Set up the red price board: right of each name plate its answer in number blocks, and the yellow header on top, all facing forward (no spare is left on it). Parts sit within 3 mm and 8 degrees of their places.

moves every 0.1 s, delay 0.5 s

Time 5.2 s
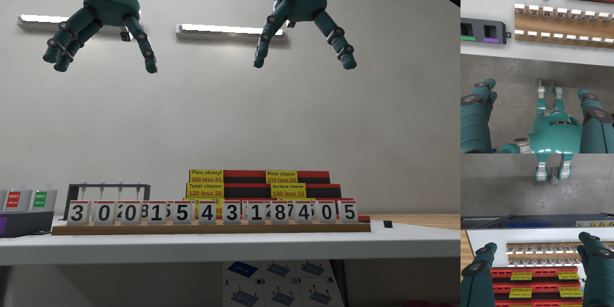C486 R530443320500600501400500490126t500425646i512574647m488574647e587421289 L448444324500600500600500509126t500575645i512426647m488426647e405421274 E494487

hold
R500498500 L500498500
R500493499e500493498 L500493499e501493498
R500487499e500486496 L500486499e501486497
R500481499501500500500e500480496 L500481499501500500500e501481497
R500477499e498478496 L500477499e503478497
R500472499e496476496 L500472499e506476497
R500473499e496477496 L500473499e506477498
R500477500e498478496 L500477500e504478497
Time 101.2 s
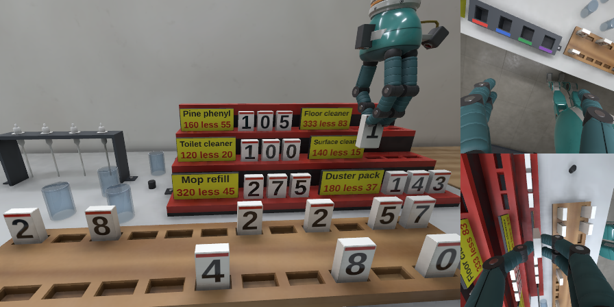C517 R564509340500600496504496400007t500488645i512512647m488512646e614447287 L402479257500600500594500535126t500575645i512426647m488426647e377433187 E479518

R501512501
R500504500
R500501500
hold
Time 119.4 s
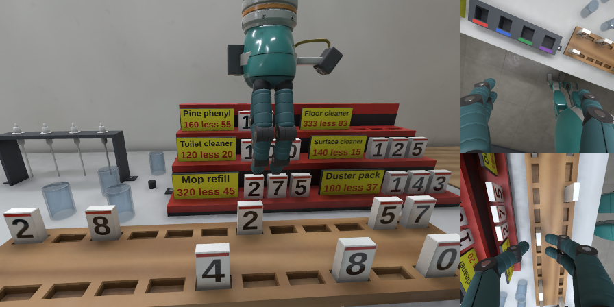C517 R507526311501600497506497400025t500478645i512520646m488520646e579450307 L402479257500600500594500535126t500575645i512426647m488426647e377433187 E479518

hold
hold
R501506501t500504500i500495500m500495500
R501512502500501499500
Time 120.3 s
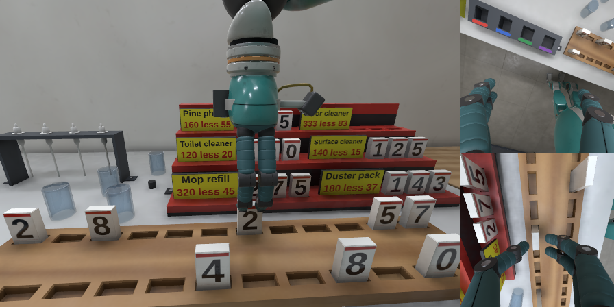C517 R506534311500600497506497400021t500480645i512518647m488518646e577454308 L402479257500600500594500535126t500575645i512426647m488426647e377433187 E479518

R500497500t500501499i500499499m500499499
R500488500t500506498i500495498m500496498
R502477502t500511495i500492496m500492496
R512467510t500512494i500491496m500491496
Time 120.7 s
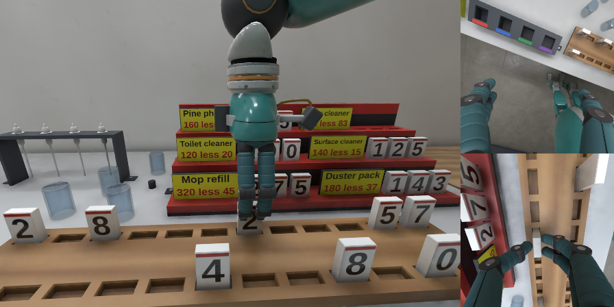C517 R506537311501600497505497400010t500485645i512512647m488512647e577455309 L402479257500600500594500535126t500575645i512426647m488426647e377433187 E479518

R523462520t500512495i500490496m500490496
R534467529
R541473535
R545477538e530492485
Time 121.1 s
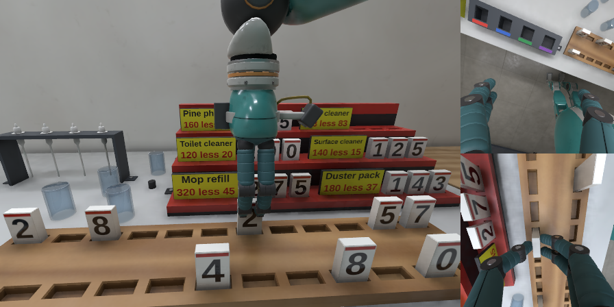C517 R507533311500600497505497400008t500486645i512511647m488511646e578453308 L402479257500600500594500535126t500575645i512426647m488426647e377433187 E479518

R545478538e524492486
R544478537
R545478538
R545478538
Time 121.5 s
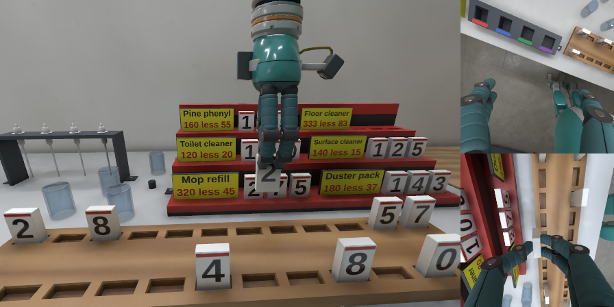C517 R518519321500600497505497400007t500487645i512511646m488511646e590448302 L402479257500600500594500535126t500575645i512426647m488426647e377433187 E479518

R545478538500500499500
R544478537
R544478537
R544480537
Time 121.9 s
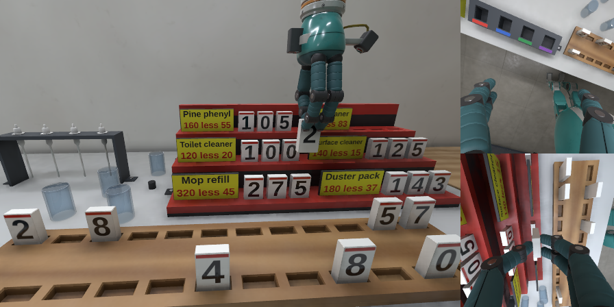C517 R538509337500600496505496400007t500487645i512511646m488511646e600446297 L402480257500600500594500535126t500575645i512426647m488426647e377433187 E479518

R543485536
R534502529
R523519520
R512524511
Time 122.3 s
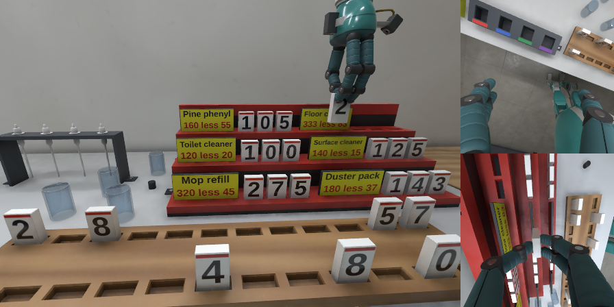C517 R557499353500600496505496400007t500487645i512511646m488511646e601446296 L402480257500600500594500535126t500575645i512426647m488426647e377433187 E479518

R504520504e501504501
R500512500
R500505500
R500501500
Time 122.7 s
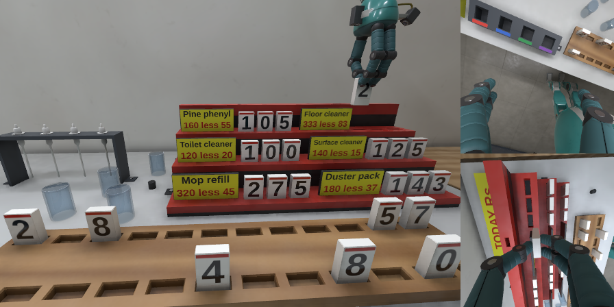C517 R574497367500600496505496400007t500487645i512511646m488511646e597448299 L402480257500600500594500535126t500575645i512426647m488426647e377433187 E479518

hold
hold
hold
R500505499
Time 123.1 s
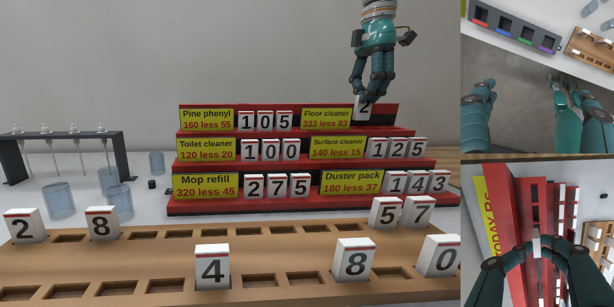C517 R576504369501600496505496400007t500487645i512511646m488511646e597449300 L402479257500600500594500535126t500575645i512426647m488426647e377433187 E479518

R501509498500501500500
R501510498
R500509499
R500508500
R500508500
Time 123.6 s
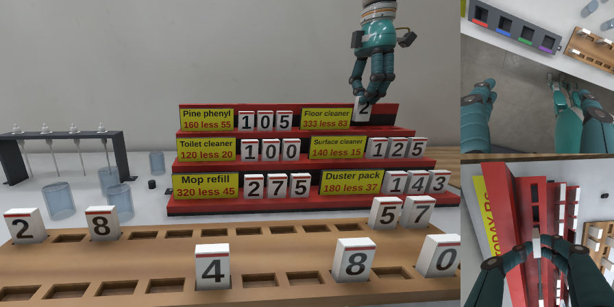C517 R576504369500600496505496400007t500487645i512511646m488511646e597450300 L402479257500600500594500535126t500575645i512426647m488426647e377433187 E479518

R500508500
R500507500
hold
hold
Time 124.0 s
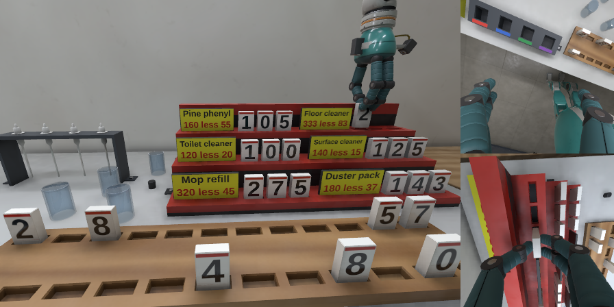C517 R576508368501600496504496400007t500487645i512511646m488511646e598451299 L402479257500600500594500535126t500575645i512426647m488426647e377433187 E479518

hold
R500501500t500506498i500495499m500495499
R500502500t500500499i500499500m500499500
Rt500498500i500501500m500501500
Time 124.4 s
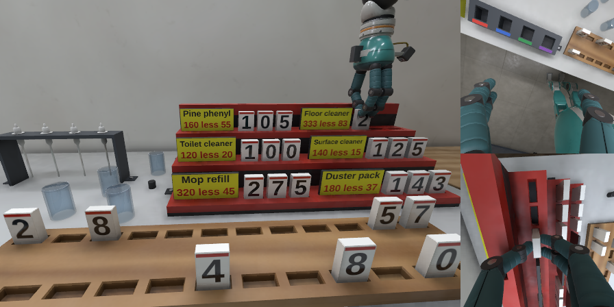C517 R576511368501600496504496400007t500487645i512511646m488511646e599452299 L402479257500600500594500535126t500575645i512426647m488426647e377433187 E479518

R500501499t500497500i500502499m500502499
R500497499t500496500i500504499m500504499
R500492499t500493501i500508500m500507500
R498482495
